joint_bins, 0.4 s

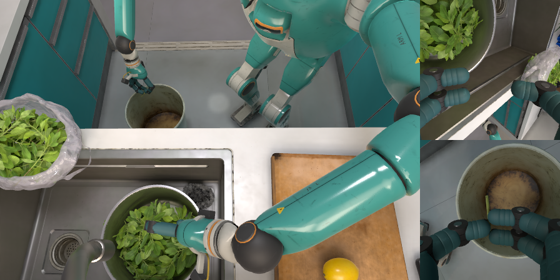R joints 59 70 -72 84 87 -31 91, 454 -341 470, 14 27 -95, 38 -90 -20, 0, tips 0 -8 129, 12 6 130, -12 6 130. L joints 133 71 -119 69 -16 43 -60, 714 232 897, 39 -61 -69, 47 -51 72, 40, tips 0 30 129, 12 -28 131, -12 -28 130. Torso joints 342. Camera 661 344 1481, -23 -30 -93, -72 70 -4

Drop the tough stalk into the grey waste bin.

128 128 128 128 128 128 128 9 128 124 129 128 132 129 128 134 130 128 128 128 128 128 128 128 81 128 128 128 128 128 128 128 128 128 128
